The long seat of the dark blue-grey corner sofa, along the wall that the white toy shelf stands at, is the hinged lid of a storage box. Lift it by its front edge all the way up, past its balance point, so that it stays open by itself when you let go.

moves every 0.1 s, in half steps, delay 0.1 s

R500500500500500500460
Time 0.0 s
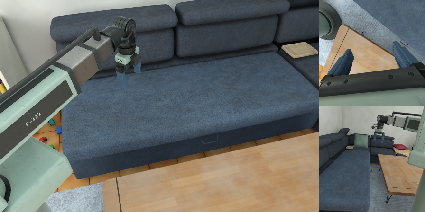C545 R466663460500600500552500586094e452608439

R508504502500498500460
R522512504502498500460
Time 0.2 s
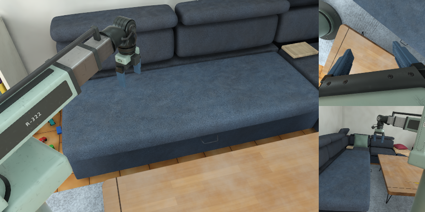C545 R466663460500600500552500586094e452608439

R542522506502496500500
R558532507502494500460
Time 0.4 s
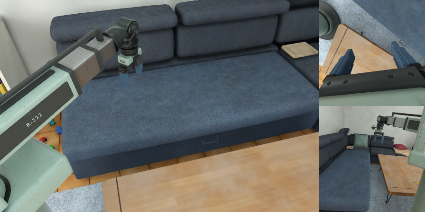C545 R470666461500600501550499587079e456610440

R574540509504492500460
R586548513506488500460
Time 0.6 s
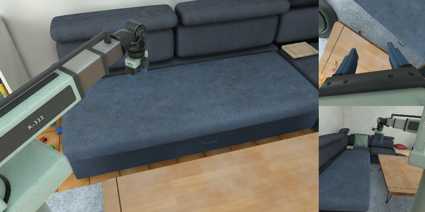C545 R476669462500600502548499588066e459612440

R592554513504488502467
R594554513504488500500
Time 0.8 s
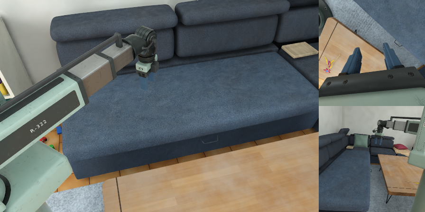C545 R486675463499600504544497590048e468617441

R596556515506488500500
R592556515506488500500
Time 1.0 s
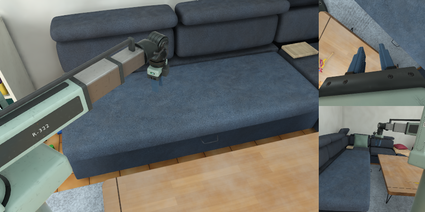C545 R496681465499600505540495592030e478622443

R590558513506488500500
R590558513506486500500
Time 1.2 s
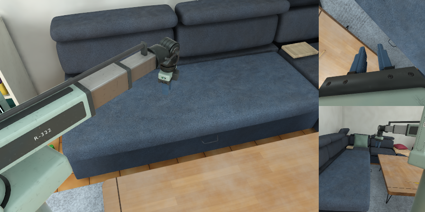C545 R509689467498600508535493594028e492630444

R590562515506486500500
R590562515506486500500
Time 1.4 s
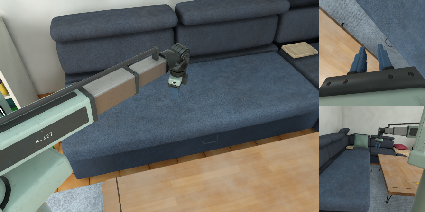C545 R516693468497599510531492595028e497633445

R586564515506486500500
R586566515506486500500
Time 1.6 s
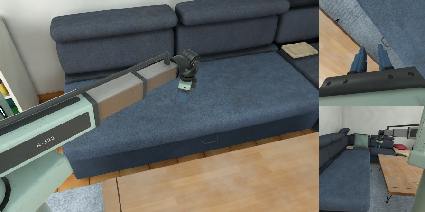C545 R528702470496599512524489596028e512643446

R586570517506484500500
R584570515506484500500
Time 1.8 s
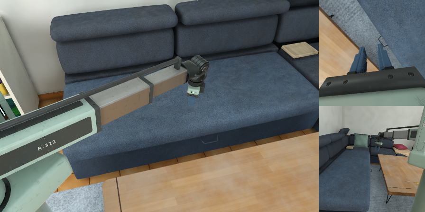C545 R535708471495599514520487597028e517646447

R578570517506484502500
R576572517508484502500
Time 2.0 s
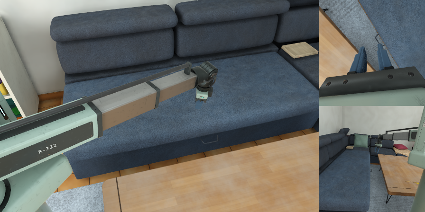C545 R544716473494599516514485598028e526653448

R576578517508484500500
R572578517508482500500
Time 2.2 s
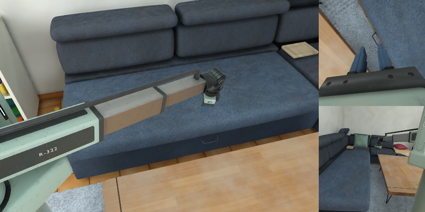C545 R554726475492598519507482598028e540665450

R572584517508480500500
R562584517508482502500
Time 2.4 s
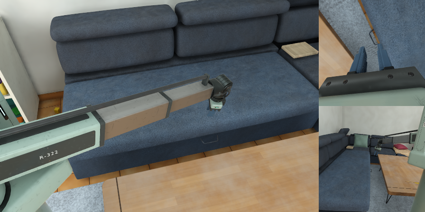C545 R562735478490597521499479598028e548674451

R560588517508480502500
R554590518508480500500
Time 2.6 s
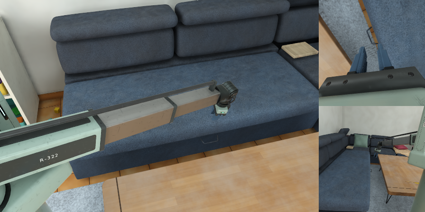C545 R567743479488597523494476597028e553678452

R544586518508480500500
R534578514508482500500
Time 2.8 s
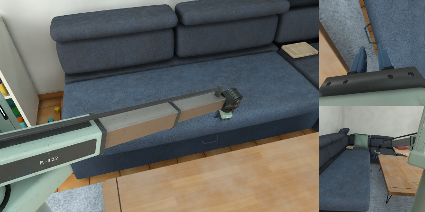C545 R573753481486596525487473595028e560688453

R524560512506486500500
R516548508504490502500
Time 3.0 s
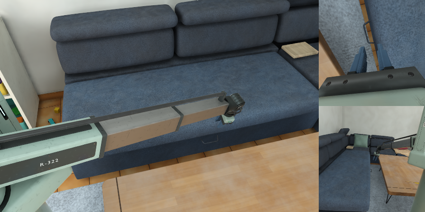C545 R576761483484595526480471594028e565696454

R508526504502494500500
R504510502502498500500
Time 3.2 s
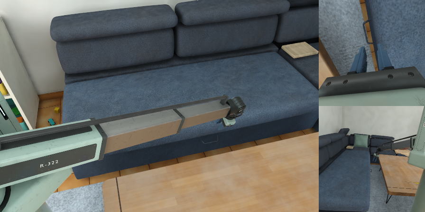C545 R578765483482595527478470593028e568702455

hold
hold
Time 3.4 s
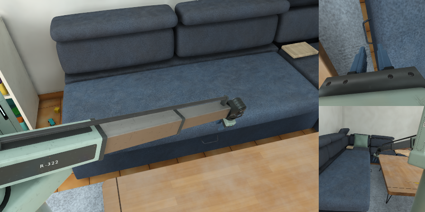C545 R578766484482594527477469592028e569703455

R498502500
R500518500500500502500
R502538500498498504500
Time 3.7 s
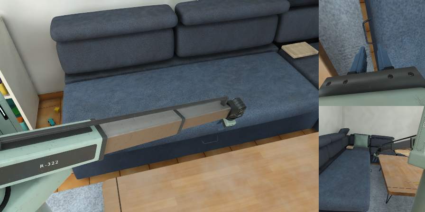C545 R578766484482594527477469592028e569703455

R502564500498498506500
R500582502498498506500
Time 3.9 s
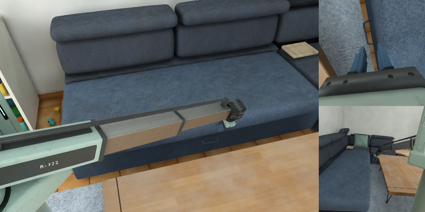C545 R578772484480594527477469592028e570711455

R500596506498498506500
R494606510498498506500
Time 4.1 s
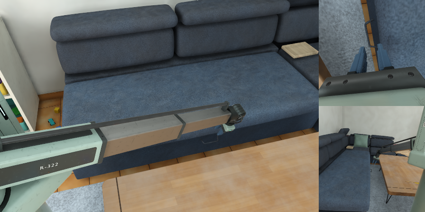C545 R578779484478594526477469592028e571715456

R490596514500498504500
R486586514
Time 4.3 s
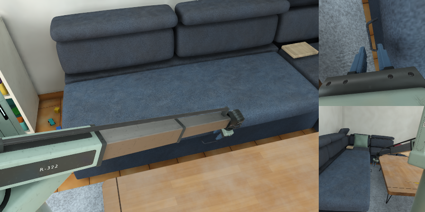C545 R577793485475594525477469592028e572731458

R488564514
R486556512
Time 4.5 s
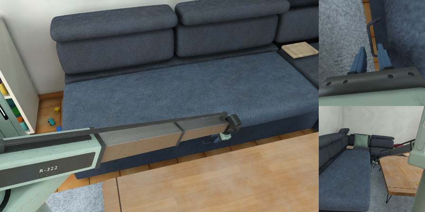C545 R576801487475593525477469592028e571738460

R490540512
R492530508
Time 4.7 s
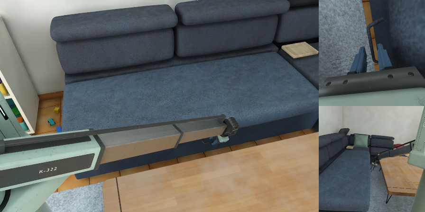C545 R574807488475593525477469592028e570743461

R494520506
R496512504
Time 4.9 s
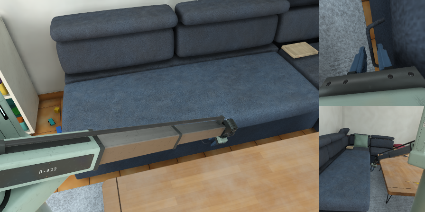C545 R574809489475593525477469592028e570744461

R498504502
R500502500500500500472
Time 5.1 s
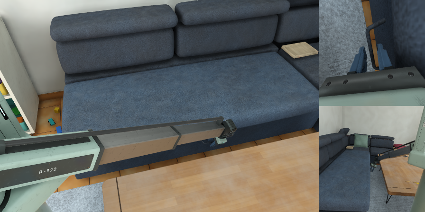C545 R573811489475593525477469592028e570745462

hold
hold
hold
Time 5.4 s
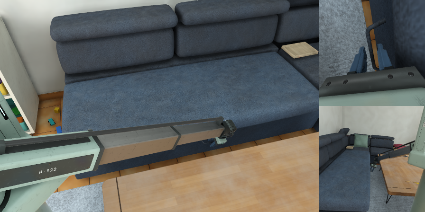C545 R573811489475593525477469592028e570746462

hold
hold
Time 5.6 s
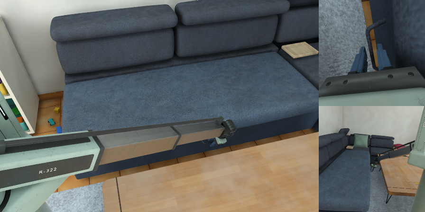C545 R573811489475593525477469592017e570746462

hold
hold
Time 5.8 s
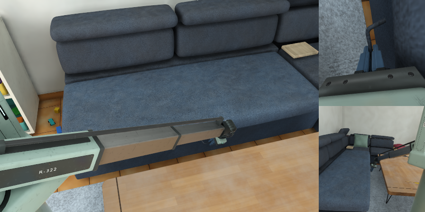C545 R573811489475593525476469592008e570746462

hold
hold
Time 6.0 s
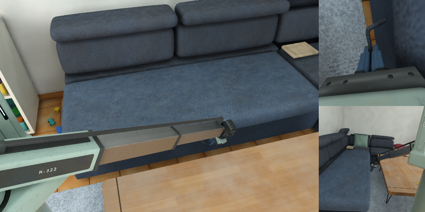C545 R573811489475593525476469592008e570746462

R500490498498502500500
R500480496496502500500
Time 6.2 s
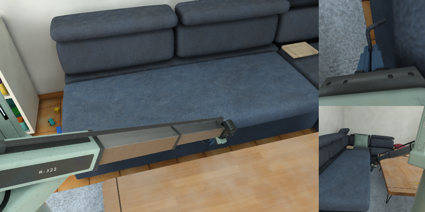C545 R573811489475594525476469592008e570745462

R502462492494500500500
R502438488492500500500
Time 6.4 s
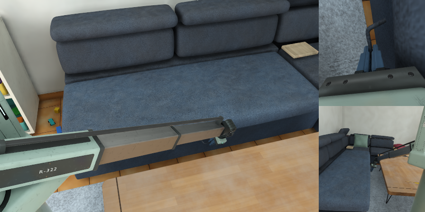C545 R573811489476594524476470592008e569745462

R504416486490502498500
R504392484490502498500
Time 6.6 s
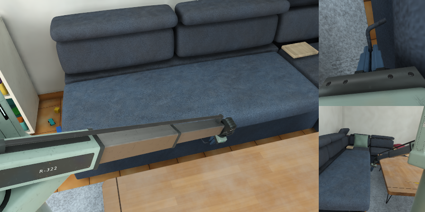C545 R574807488476595521476473593008e569741463

R504380486490502498500
R504380488490502496500
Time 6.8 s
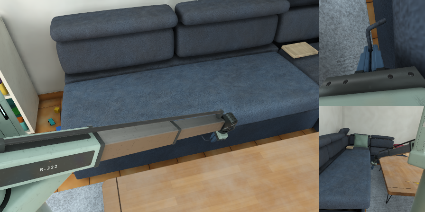C545 R574798487477596517476478594008e569732464

R504384494490502496500
R502380496490502494500
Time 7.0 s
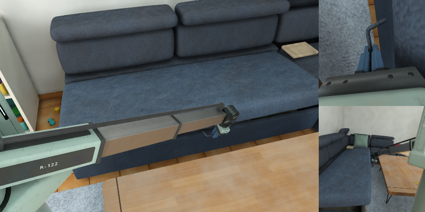C545 R574786485478597513475482595008e568721464

R502380500490502494500
R500384504490502492500
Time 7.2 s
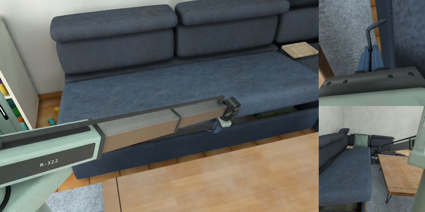C545 R574774485479598508475487596008e567709466

R500388508490502492500
R498386512488502492500
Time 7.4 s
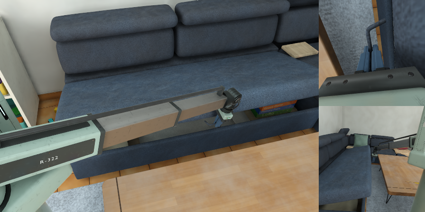C545 R574762485481598504475491596008e566698469

R498386516488502492500
R496386520490502492500
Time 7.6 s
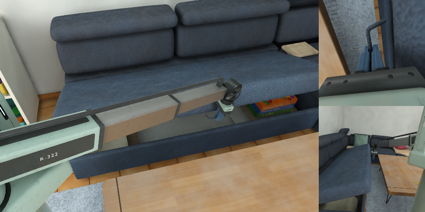C545 R574747487483599497475498597008e564681474

R496388524490502492500
R496388526488502492500
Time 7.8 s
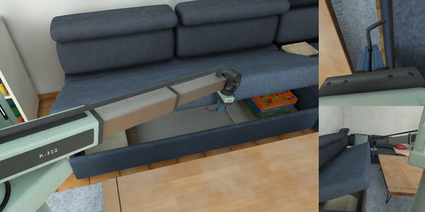C545 R573735489485599493475503597008e562670479

R494394530488502492500
R494396532490502492500
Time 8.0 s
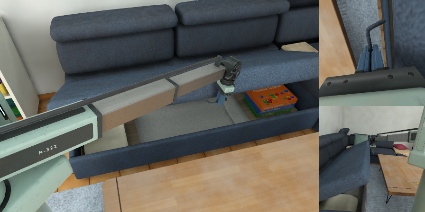C545 R573724493487598488475508596008e561660485

R492394538490500492500
R492396540490502492500
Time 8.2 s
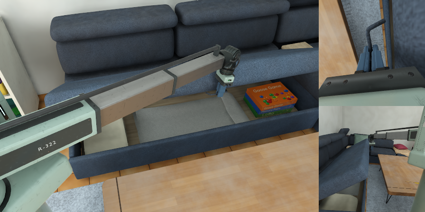C545 R572712497489598484475513596008e559650491

R492398544488502492500
R490400546488500492500
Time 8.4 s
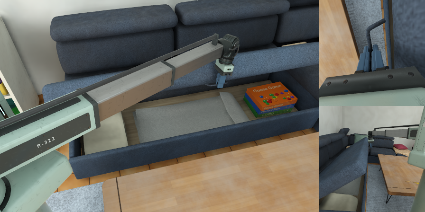C545 R571704500491598480475517595008e558646494

R490402550488500492500
R490406552488500492500
